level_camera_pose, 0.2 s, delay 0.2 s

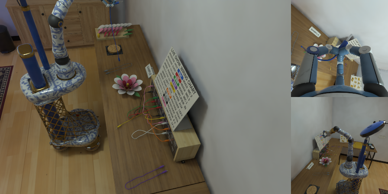R -182 724 1558, 81 58 1, 29 -40 -87, 0, tips 0 -10 133, 6 2 129, -6 6 134. Base. Camera 1430, 4 74 67, 100 -5 0
R455681639581558501529460413000t500500500i500500500m500500500 B500500500

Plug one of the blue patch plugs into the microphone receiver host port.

R452688615564576504543468415000t500509493i492497494m514489487
